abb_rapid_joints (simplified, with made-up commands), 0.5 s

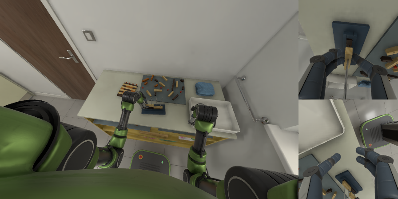R joints -4 -7 140 -12 -95 -166, 418 -219 155, 0 0 -100, -97 26 0, 34, tips 0 -26 146, 12 25 147, -12 25 147. L joints -3 -4 120 10 -72 -157, 500 125 84, 6 -41 -91, 98 18 -2, 12, tips 0 15 145, 12 -14 147, -12 -14 147. Torso joints 678. Base. Camera 101 14 800, 53 11 -84, 21 -98 0
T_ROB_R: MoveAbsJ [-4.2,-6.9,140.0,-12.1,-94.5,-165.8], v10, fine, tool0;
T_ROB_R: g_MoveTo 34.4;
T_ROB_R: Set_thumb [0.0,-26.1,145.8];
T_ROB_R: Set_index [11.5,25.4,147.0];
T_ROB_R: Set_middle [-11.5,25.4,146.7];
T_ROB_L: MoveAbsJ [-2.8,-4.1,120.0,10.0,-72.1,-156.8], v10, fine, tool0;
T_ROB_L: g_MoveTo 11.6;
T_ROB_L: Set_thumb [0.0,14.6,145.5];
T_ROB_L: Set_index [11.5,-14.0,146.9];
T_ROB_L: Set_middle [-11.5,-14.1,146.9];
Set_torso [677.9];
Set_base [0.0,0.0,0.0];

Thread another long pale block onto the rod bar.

T_ROB_R: g_MoveTo 34.5;
T_ROB_R: Set_index [11.5,25.8,147.0];
T_ROB_R: Set_middle [-11.5,25.2,146.6];
T_ROB_L: MoveAbsJ [-3.1,-4.8,117.7,9.5,-69.3,-157.1], v40, fine, tool0;
T_ROB_L: g_MoveTo 0.0;
T_ROB_L: Set_thumb [0.0,10.7,144.3];
T_ROB_L: Set_index [11.5,-11.3,146.0];
T_ROB_L: Set_middle [-11.5,-11.3,146.0];
